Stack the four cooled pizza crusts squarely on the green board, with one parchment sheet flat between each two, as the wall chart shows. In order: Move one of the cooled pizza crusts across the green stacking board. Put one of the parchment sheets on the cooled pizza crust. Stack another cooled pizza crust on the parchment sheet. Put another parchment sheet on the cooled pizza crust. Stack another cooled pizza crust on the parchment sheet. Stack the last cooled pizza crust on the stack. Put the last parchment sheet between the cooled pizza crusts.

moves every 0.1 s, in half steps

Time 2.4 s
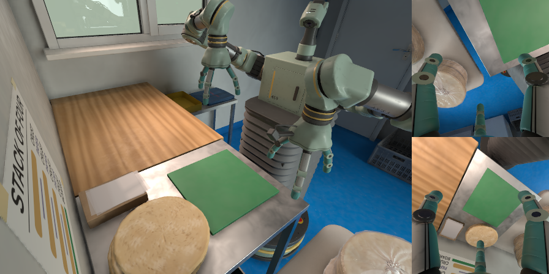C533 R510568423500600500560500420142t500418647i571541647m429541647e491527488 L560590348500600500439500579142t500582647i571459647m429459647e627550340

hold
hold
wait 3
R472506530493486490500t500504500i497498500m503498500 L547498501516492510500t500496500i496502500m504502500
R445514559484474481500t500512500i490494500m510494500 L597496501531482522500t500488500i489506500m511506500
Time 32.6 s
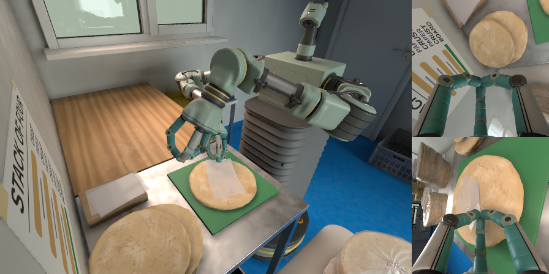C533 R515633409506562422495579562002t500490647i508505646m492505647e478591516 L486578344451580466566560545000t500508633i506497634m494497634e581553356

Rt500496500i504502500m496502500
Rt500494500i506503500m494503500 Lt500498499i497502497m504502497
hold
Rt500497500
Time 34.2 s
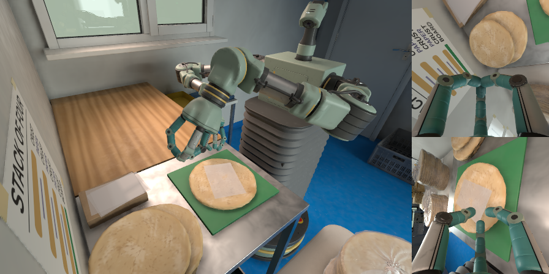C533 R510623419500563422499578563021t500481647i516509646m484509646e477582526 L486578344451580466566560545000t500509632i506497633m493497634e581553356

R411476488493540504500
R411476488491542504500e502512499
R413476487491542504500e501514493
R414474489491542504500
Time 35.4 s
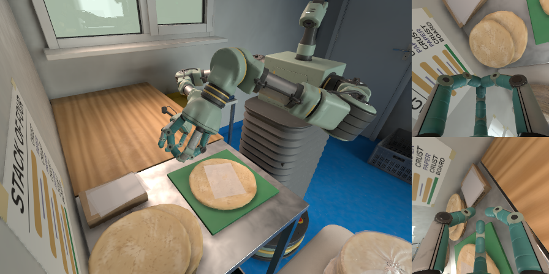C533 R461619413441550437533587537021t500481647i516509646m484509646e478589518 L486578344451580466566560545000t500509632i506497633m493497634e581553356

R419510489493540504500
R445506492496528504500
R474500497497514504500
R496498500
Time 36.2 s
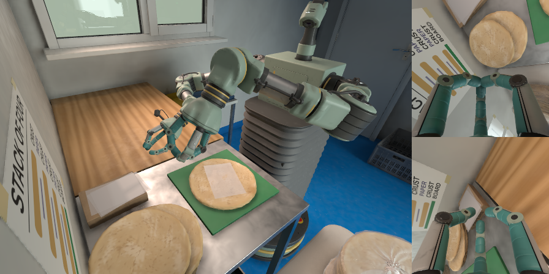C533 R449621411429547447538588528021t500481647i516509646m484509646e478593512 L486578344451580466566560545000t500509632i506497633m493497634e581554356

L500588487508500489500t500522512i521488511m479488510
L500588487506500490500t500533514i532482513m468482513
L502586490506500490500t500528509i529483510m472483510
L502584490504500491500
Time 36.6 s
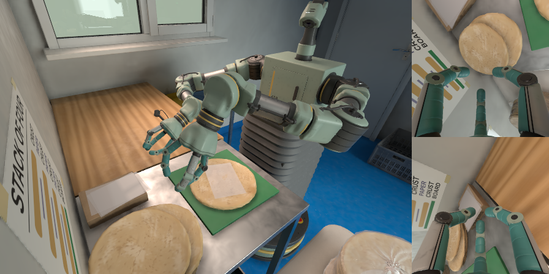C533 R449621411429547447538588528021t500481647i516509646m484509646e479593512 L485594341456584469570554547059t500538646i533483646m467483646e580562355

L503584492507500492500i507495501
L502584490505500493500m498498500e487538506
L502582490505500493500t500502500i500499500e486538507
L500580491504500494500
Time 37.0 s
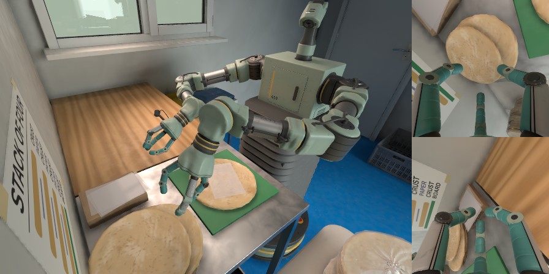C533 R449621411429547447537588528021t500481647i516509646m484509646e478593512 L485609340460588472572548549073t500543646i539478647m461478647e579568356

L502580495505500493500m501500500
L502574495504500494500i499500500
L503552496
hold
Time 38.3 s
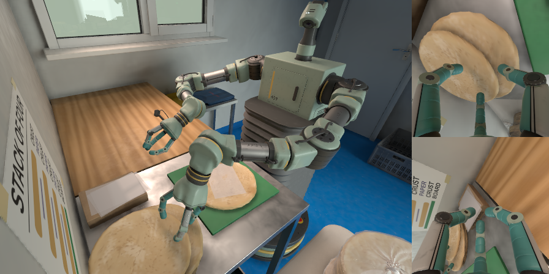C533 R449621411429547447538588528021t500481647i516509646m484509646e478593512 L483630337466591477575541552073t500544646i538478647m461478647e574579360

L481500485494500505500
L479494486493500508500
L483492488492500511500
L492488493487500520500t500498500
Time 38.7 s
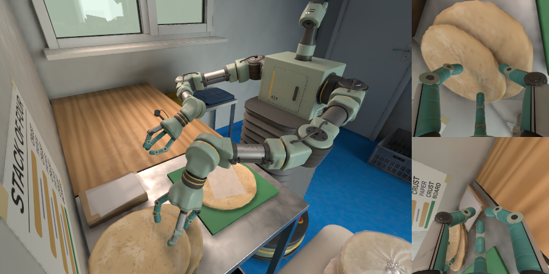C533 R449621411429547447537588528021t500481647i516509647m484509646e478593512 L480630334463589474574545550075t500547647i538478647m461478647e571579362

L499482498482500527500
L506478499477500534500t500494500
L505474502474500538500t500493500
L505474502473500540500t500492500
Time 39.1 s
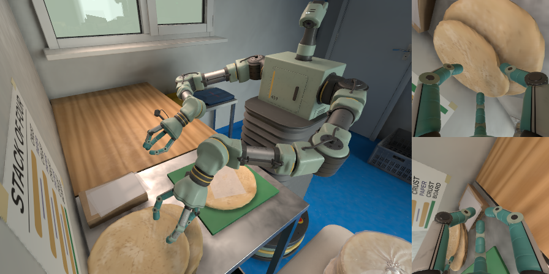C533 R449621411429547447537588528021t500481647i516509646m484509646e478593512 L479627334449578464565563543075t500549647i538478647m462478647e580582356

L504474503473500540500t500491500
L503476501473500540500t500491499e544534480
L501476502473500540500t500491499e540538487
L500476500473500540500t500490499e534542492
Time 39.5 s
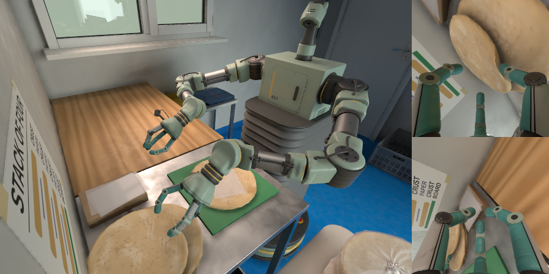C533 R449621411429547447537588528021t500481647i516509646m484509646e479593512 L480623334434558454549581533074t500546647i538478647m462478647e589587351

L501478502475500539500
L499478498477500534500
L499480498479500530500
L494486492486500521500t500498501
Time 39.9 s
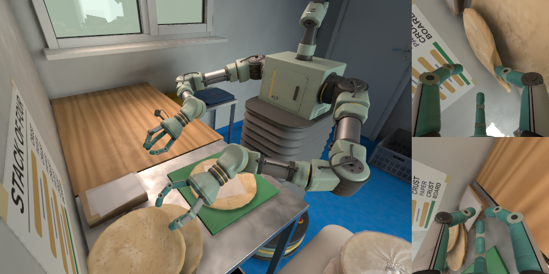C533 R449621411429547447537588528021t500481647i516509646m484509646e479593512 L480618335424538448532592521068t500538645i538478647m462478647e594594351

L490496489t500499496i496502495m504502495
L484498486497500504500t500501494m504503494
L484502486500500500500t500501494i493504490m507504490
L488502490503500496500t500501495i496502494m504502494
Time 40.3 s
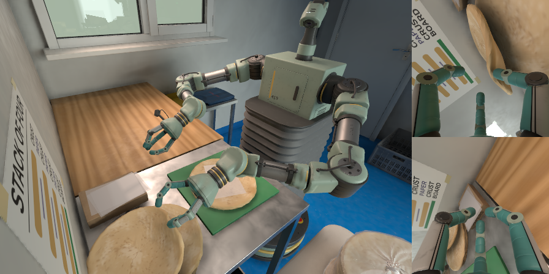C533 R449621411429547447537588528021t500481647i516509646m484509646e479593512 L478618333422534447529594519058t500534638i533481641m467481641e593595351

L495504494504500494500t500498495i494504491m507503492
L496502497506500490500t500495497i492505495m506503495
L498502496508500489500t500495499m507504496
L499502498509498487500t500496501i491505499m509506499
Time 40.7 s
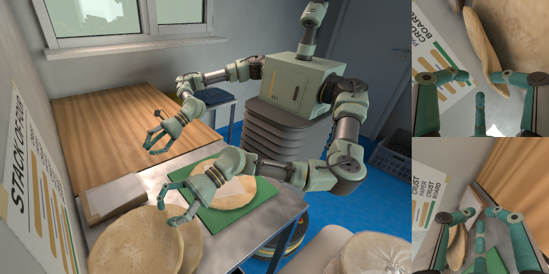C533 R449621411429547447537588528021t500481647i516509646m484509646e478593512 L477619333424541449534591522041t500527631i525486633m474485633e591593351

L503502501510498484500t500497501i492504499m508505499
L504498504513500482500t500496500i490506499m510506499e480466501
L509496504513500482500t500503500i495503500m505503500
L508492503t500497500i496503500m504502500
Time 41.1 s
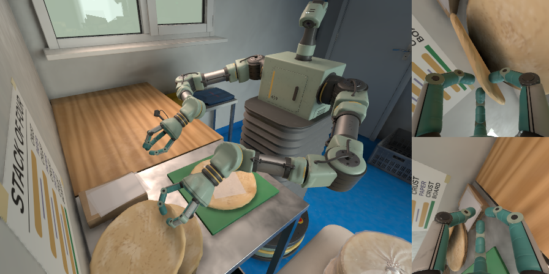C533 R449621411429547447538588528021t500481647i516509646m484509646e478593512 L478620333429551451542586529025t500525633i516491633m484491632e589588351

L506492504504500494500t500495500i496502500m504502500
Li496503500m504503500
Lt500494499i496502500m504503500
Lt500494499i496502500m504503500
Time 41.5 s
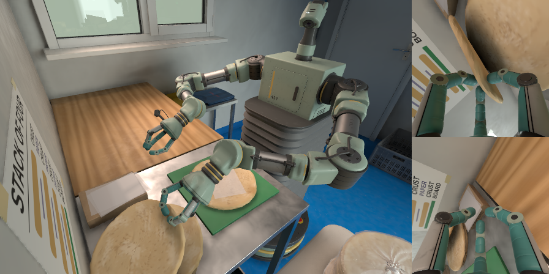C533 R449621411429547447537588528021t500481647i516509646m484509646e478593512 L478619333431554452545584530016t500521633i512493633m488493633e589587351

Lt500494499i495502500m505502500
Lt500494499i495503500m505502500
Lt500499499i495503499m505503499
Li494504499m505504499
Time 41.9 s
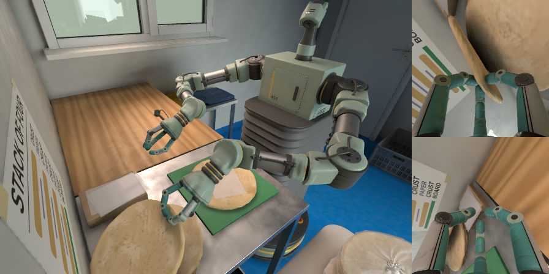C533 R449621411429547447537588528021t500481647i516509646m484509646e478593512 L478619333431554452545584530010t500518634i509494634m491494634e589587351

L504494503502500499500i499502498m506504498
L506472508507500492500m505504499
L511442513510500484500m506504499
L515408521513500480500
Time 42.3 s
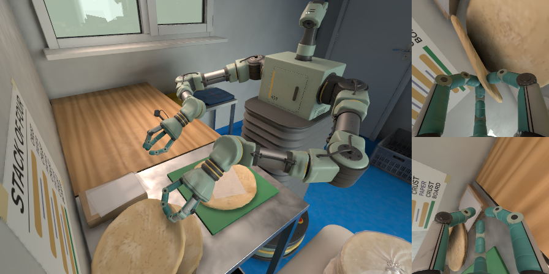C533 R449621411429547447537588528021t500481647i516509646m484509646e478593512 L479616334433558454548581533009t500521634i508496633m494496635e588583351

L519390529514500479500t500493496i494503496m506504494
Re500498496 L520380530514500479500t500486492i486507490m514509486e479406508
L521380530514500479500t500480487i480511482m520512478e478404513
L521384530513500480500t500481487i479511480m520513478
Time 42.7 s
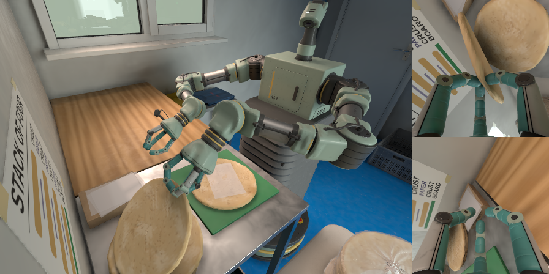C533 R449621411429547447537588528021t500481647i516509646m484509646e478592512 L482597339441569459557572539003t500517633i506497632m496497633e586568351

L522394531513500482500
L520414530510506484500t500483488m520512479
L520438530507512487500t500484489
L520454535505522488500i479511480
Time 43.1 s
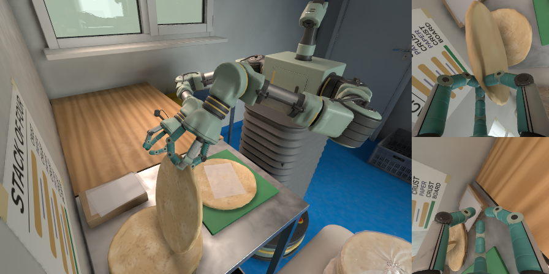C533 R449621411429547447537588528021t500481647i516509646m484509646e478592512 L485582344447577465565563541002t500515632i506497632m496498632e584556354

L521462541504532491500
L525472555503538492500
L529484566502540495500t500484489m521512479
L531494585500540496500
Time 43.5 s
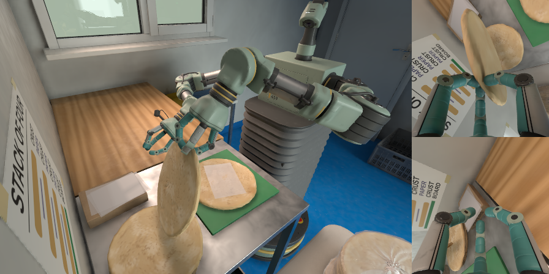C533 R449621411429547447537588528021t500481647i516509646m484509646e478592512 L489578353445581478576559528002t500515632i506497632m496498632e587553352

L535496597500542496500
L538498608500542496500
L539498614500542496500
L539498614503542496500
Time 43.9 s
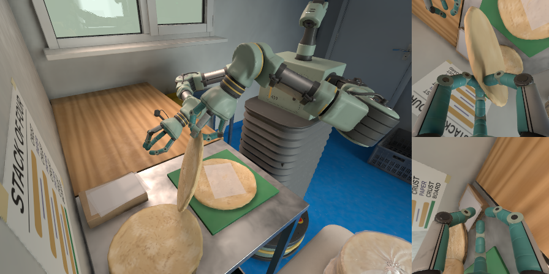C533 R449621411429547447537588528021t500481647i516509646m484509646e478592512 L495578371444582492582557508001t500515632i507497632m497498633e590553351

L537498609503542496500
L535498597502540495500
L530498583500540496500
L524496566500542496500
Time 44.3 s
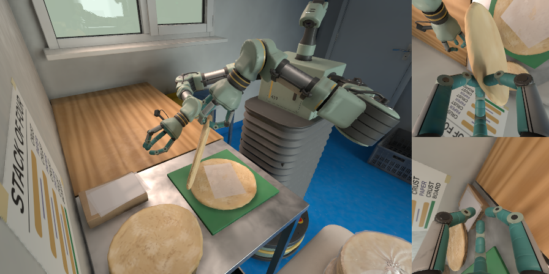C533 R449621411429547447537588528021t500481647i516509646m484509646e478592512 L501578389445584506583555488001t500515632i507497632m497498633e589553351

L519496551501542497500
L513496536501542497500
L510498524501538497500
L506496513501528497500
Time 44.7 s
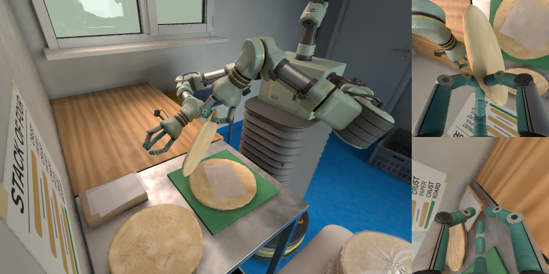C533 R449621411429547447537588528021t500481647i516509647m484509646e478592512 L503578396450585519578553468001t500515632i507497632m497498633e588555351

hold
hold
hold
L503498501t500484489
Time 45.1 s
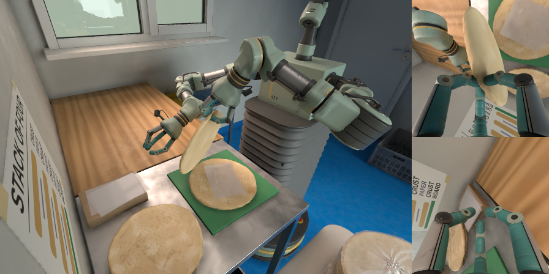C533 R449621411429547447537588528021t500481647i516509646m484509646e478592512 L503578397452585523576553463001t500515632i507497632m497498633e587556351

hold
hold
hold
hold
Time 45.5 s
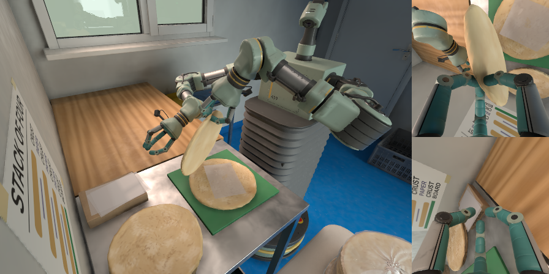C533 R449621411429547447537588528021t500481647i516509646m484509646e478592512 L503578397452585523576553463001t500515632i507497632m497498633e587556351

hold
hold
hold
hold
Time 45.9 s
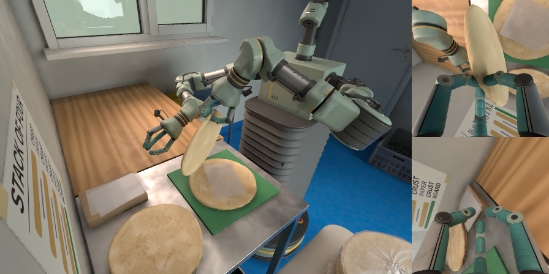C533 R449621411429547447537588528021t500481647i516509647m484509646e478592512 L503578397452585523576553463001t500515632i507497632m497498633e587556351

hold
hold
hold
hold
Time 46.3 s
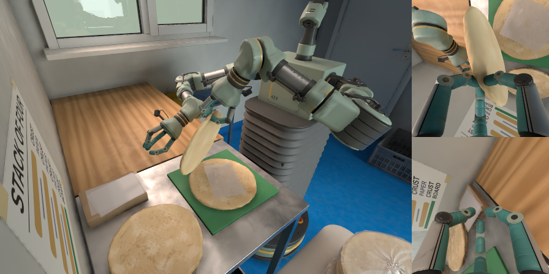C533 R449621411429547447537588528021t500481647i516509646m484509646e478592512 L503578397452585523576553463001t500515632i507497632m497498633e587556351

hold
hold
hold
hold
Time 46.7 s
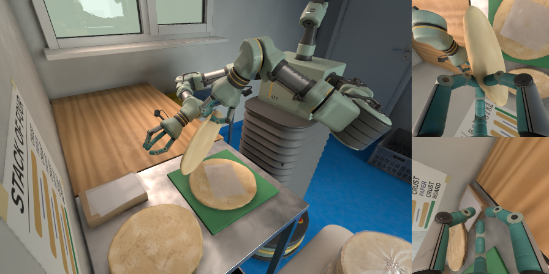C533 R449621411429547447537588528021t500481647i516509646m484509646e478592512 L503578397452585523576553463001t500515632i507497632m497498633e587556351

hold
hold
hold
hold
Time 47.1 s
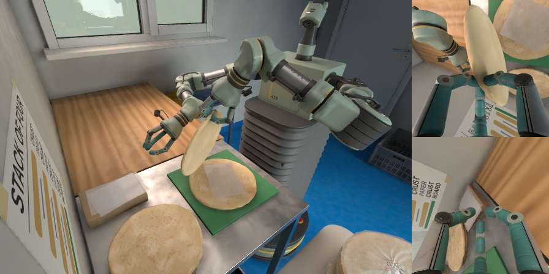C533 R449621411429547447537588528021t500481647i516509646m484509646e478592512 L503578397452585523576553463001t500515632i507497632m497498633e587556351

hold
hold
hold
hold
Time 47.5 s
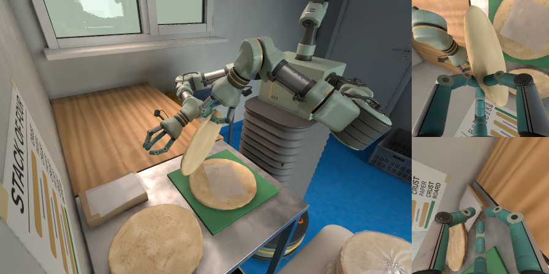C533 R449621411429547447537588528021t500481647i516509646m484509646e478592512 L503578397452585523576553463001t500515632i507497632m497498633e587556351

hold
hold
hold
hold
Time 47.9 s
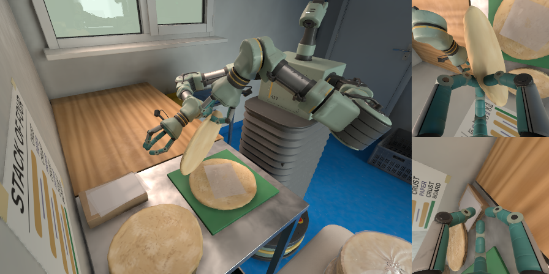C533 R449621411429547447537588528021t500481647i516509646m484509646e478592512 L503578397452585523576553463001t500515632i507497632m497498633e587556351

hold
hold
L503498501
L506512499
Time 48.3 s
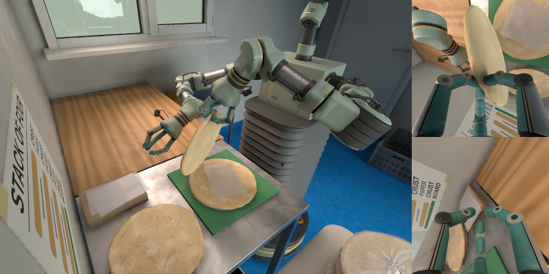C533 R449621411429547447537588528021t500481647i516509646m484509646e478592512 L503578397452585523576553463001t500515632i507497632m497498633e587556351

L513526494
L534536483499500498500
L557536471
L580540462496500493500
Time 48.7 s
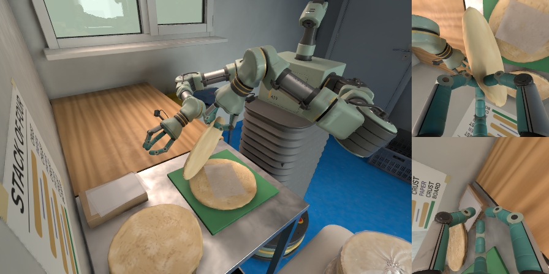C533 R449621411429547447538588528021t500481647i516509646m484509646e478592512 L508584395453585522577552463001t500515632i507497632m497498633e592560348

L589548460495500489500
L586558462493500486500
L579566465492500484500e554536478
L570576470494500483500e547536483
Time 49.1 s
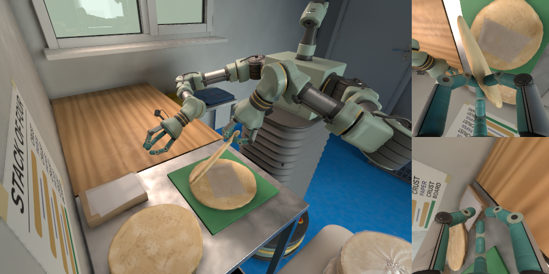C533 R449621411429547447537588528021t500481647i516509646m484509646e478592512 L523594387459589519580546461001t500515632i507497632m497498632e604564343

L564580472492500484500e542542486
L556590474494500487500
L549592478
L542600481
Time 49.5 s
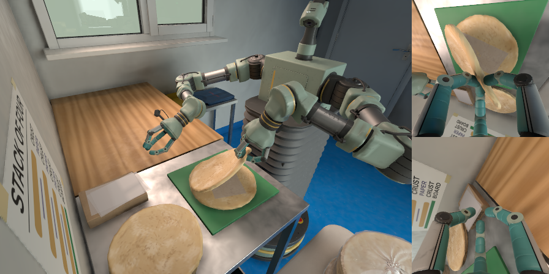C533 R449621411429547447537588528021t500481647i516509646m484509646e478592512 L533609382465592516583538460001t500515632i507498632m497498632e613572340

L536602487
L529596490499500498500t500483488
L519586493
L513574496
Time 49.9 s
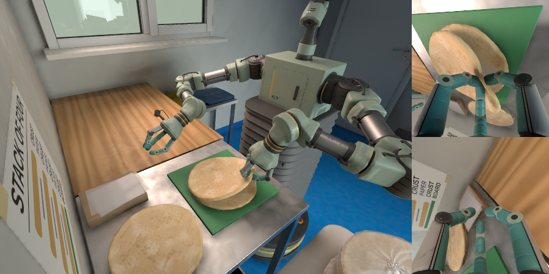C533 R449621411429547447537588528021t500481647i516509646m484509646e478592512 L538626380466593516584538460001t500516633i507498632m497498632e621583340

R502498499 L508560498
R505500479500498500500 L506536499t500487490i485507487m513507486
R512502456 L503512501t500492495i496501495m502501495
R516504438500496500500 L504498500t500505498i511492500m486491500
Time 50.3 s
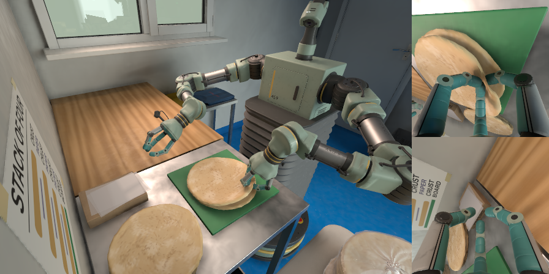C533 R450621408430547446537588528021t500481647i516509646m484509646e479593509 L540634379466593516584538460003t500516634i506497631m496498631e623588341

R516506434500496500500 L508494498t500498499i506495502m491495502
R507510438503494496500 L520494490t500505498i515491503m483491502
R498512443505496493500 L532494484t500513499i522488503m477488501
R491512446508496489500 L545496478t500518497i525487501m475487500
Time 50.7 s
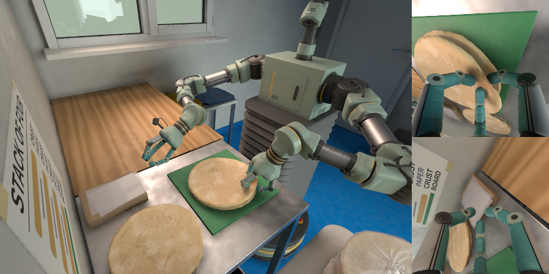C533 R451624396432549445538587531021t500481647i516509646m484509646e480593498 L542634378466593516584537460028t500523634i518489632m481488632e626588340

R488512445510498488500 L546500479t500516498i521489500m482491500
R488514445510498488500 L529504490t500506499i504498500m497499501
R484516445511498486500 L504508500t500498501i495503501m505503501
R470512448516498479500 L481506512t500495501
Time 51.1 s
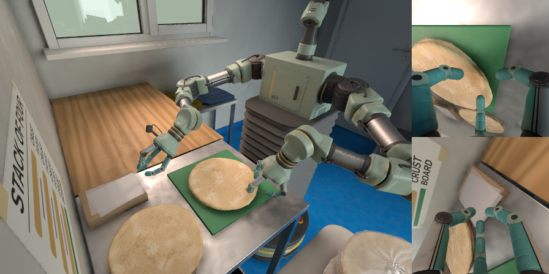C533 R449627386436557448544582537021t500481647i516509646m484509646e482590488 L548635375466593516584537460058t500536632i533481632m468482633e632587340

R453506452521500474500 L467502519i495503500
R454508462518500478500 L465498520t500498500m502501500
R466514472511500486500 L470496517
R482520487 L483496511m501500500
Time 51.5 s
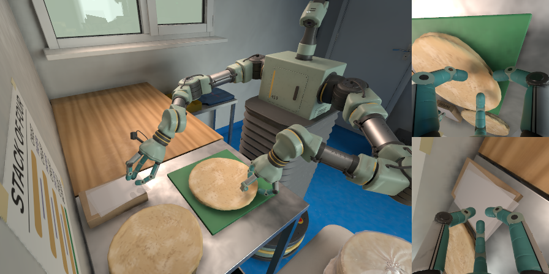C533 R442630379445570455554571545021t500481647i516510647m484509646e486585476 L542635377466593516584537460049t500533633i528484633m472484633e626588340

R493518495 L492494506t500501503i502499504m498498504
L504482503t500502503
R503504505 L507466501t500503504i503498505m497498505
R507502510 L509438500501492502500t500508508i506497508m494497508
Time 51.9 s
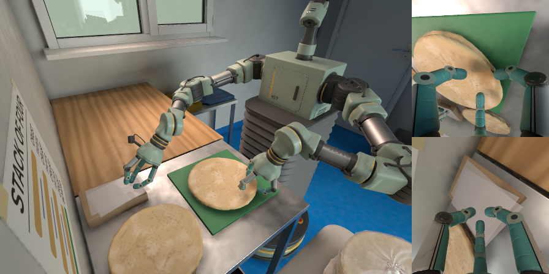C533 R441632378445571455554571545021t500481647i516509646m484509646e487586474 L542633378466593516584537460054t500535636i530482637m469482637e625587340

R511500513i500501500 L503420496501482502500t500504504i503498503m498499503
R510498511m500502500 L478432478501474502500t500507509i506497508m494497508
R509494509i501502501 L452460457499470503500i504498505
R510484511496500504500i501502501m499503501 L432484440499470503500
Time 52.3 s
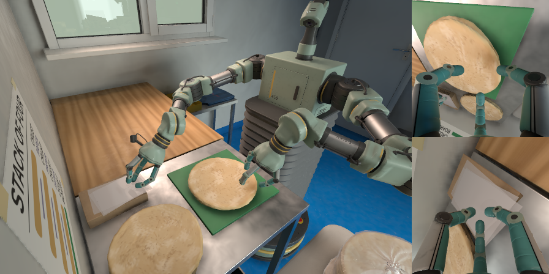C533 R442632379445570455554571545021t500481647i516509646m484509646e487586475 L539622374463592511588538471070t500543646i537479645m463478645e623580339

R515474517491500509500i501502501 L427492434499470503500t500501501e450506507
R533480535485500519500i500501500m499501500 L425490435500470504500e446506509
R552498555479500526500m500499500 L425490435500468504500e449510510
R565514568477500530500 L427490434500468504500
